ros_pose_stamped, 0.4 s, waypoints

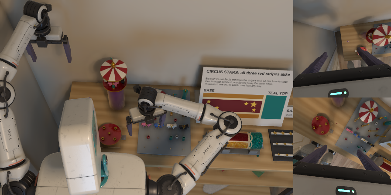R 369 -167 181, 0 0 -100, 34 -94 0, 128. L 559 215 398, 0 0 -100, 0 -100 0, 128. Base. Camera -253 -147 1483, 51 -1 -86, 2 -100 3
right_pose: {position: {x: 0.3686, y: -0.1673, z: 0.1813}, orientation: {x: -0.985, y: -0.174, z: -0.001, w: 0.001}}
right_gripper: {position: 0.1280}
left_pose: {position: {x: 0.5591, y: 0.2149, z: 0.3982}, orientation: {x: -1.000, y: 0.000, z: -0.001, w: 0.000}}
left_gripper: {position: 0.1280}
base: {forward: 0.0000, left: 0.0000, turn_left: 0.000}

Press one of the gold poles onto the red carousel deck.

right_pose: {position: {x: 0.4651, y: -0.1712, z: 0.1534}, orientation: {x: -0.985, y: -0.174, z: -0.001, w: 0.001}}
right_gripper: {position: 0.0585}
left_pose: {position: {x: 0.5595, y: 0.2149, z: 0.3980}, orientation: {x: -1.000, y: 0.000, z: -0.001, w: 0.000}}
base: {forward: -0.0002, left: 0.0001, turn_left: 0.000}
